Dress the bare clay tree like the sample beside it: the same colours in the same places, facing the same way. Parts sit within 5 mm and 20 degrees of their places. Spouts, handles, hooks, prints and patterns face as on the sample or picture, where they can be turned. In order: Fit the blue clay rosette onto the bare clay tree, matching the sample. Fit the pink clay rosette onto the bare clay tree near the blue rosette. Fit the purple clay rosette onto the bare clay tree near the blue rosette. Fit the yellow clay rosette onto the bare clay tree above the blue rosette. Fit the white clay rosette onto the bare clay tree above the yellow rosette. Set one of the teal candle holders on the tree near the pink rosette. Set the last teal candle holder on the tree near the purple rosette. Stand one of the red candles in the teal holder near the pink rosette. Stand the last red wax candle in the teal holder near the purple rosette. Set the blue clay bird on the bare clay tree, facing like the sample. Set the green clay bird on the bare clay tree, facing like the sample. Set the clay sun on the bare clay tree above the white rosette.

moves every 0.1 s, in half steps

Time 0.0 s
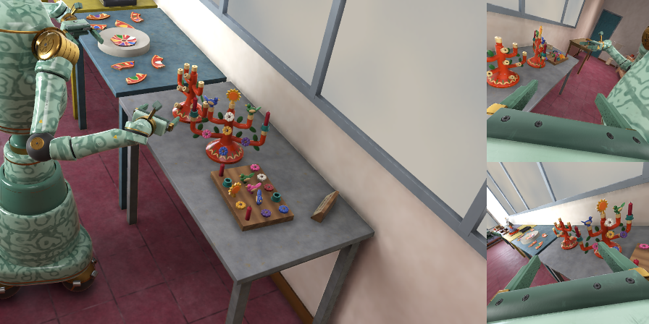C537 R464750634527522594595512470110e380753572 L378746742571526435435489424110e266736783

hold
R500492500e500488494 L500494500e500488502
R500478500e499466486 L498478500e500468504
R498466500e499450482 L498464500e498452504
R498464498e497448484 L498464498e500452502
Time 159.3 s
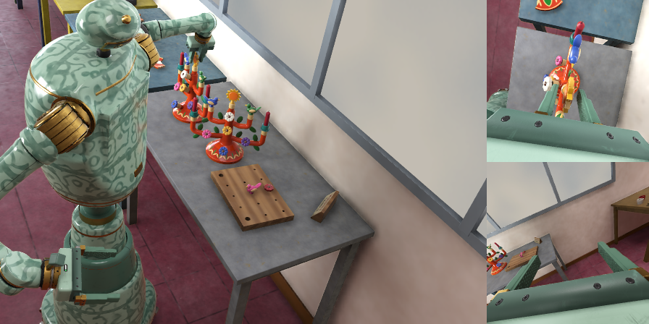C537 R461742447594522526524512404110e360740483 L485756757487595528589499545036e429714709

L507422478e504464510
L506412468e498452510
L496410460
Re500500500 L484412455e474424503
L472414455e464408498
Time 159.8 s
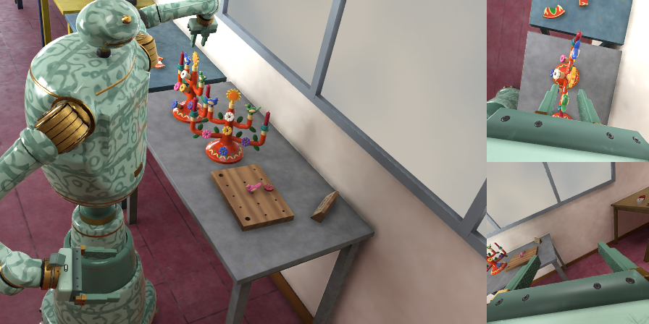C537 R461742447594522526524512404110e360740483 L485733748487595528589499545036e426700711

L466418456e459408490
L470426459e461414484
L478440467e475434485
L487466481e488466491
L496490494
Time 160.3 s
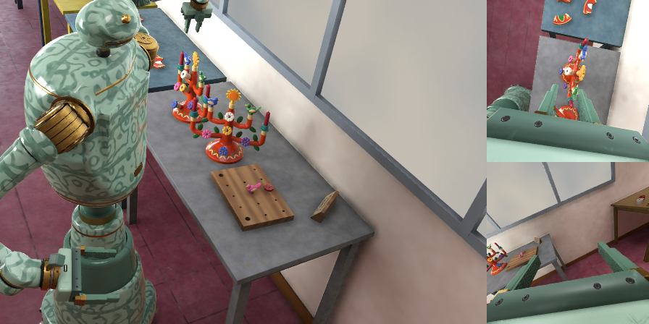C537 R461742447594522526524512404110e360740483 L478716739487595529589499545036e417681708

L500500500498498500500
hold
hold
hold
hold
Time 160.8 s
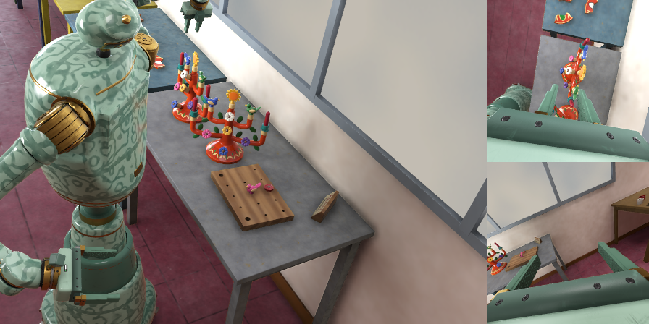C537 R461742447594522526524512404110e360740483 L478716739487595528589499546036e417681708

hold
hold
hold
hold
hold
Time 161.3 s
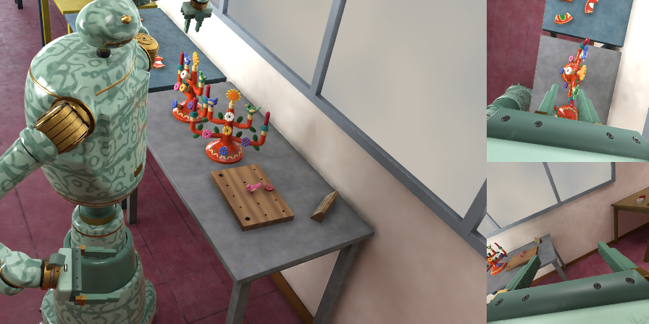C537 R461742447594522526524512404110e360740483 L478716739487595528589499546036e417681708

done
